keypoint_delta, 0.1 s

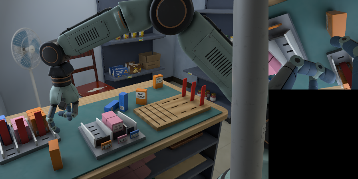R -236 374 579, 0 100 0, -97 0 25, 61, tips 0 28 103, 38 21 147, -37 22 147. Base. Camera 1378, -1 40 92, 100 3 0

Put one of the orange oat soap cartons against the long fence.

R487499481494500475505500524t500500500i500500500m500500500 B500500500
